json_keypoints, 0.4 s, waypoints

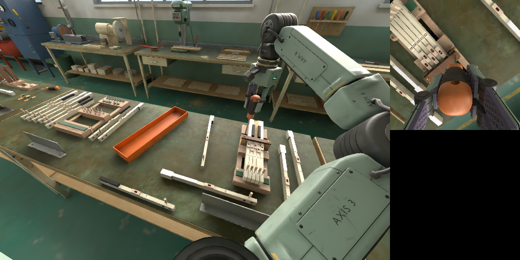R 773 -21 245, 0 0 -100, 64 76 0, 31. Base. Camera 235 29 540, 71 26 -66, 34 -94 0
{"arm": {"points": [772.4, -21.6, 365.3, 756.3, -40.9, 245.3, 789.0, -2.1, 245.4]}, "base": [0.0, 0.0, 0.000]}

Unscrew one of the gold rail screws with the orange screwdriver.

{"arm": {"points": [775.2, -23.6, 365.3, 754.7, -20.4, 245.3, 795.7, -25.0, 245.3]}, "base": [-0.3, -0.2, 0.000]}
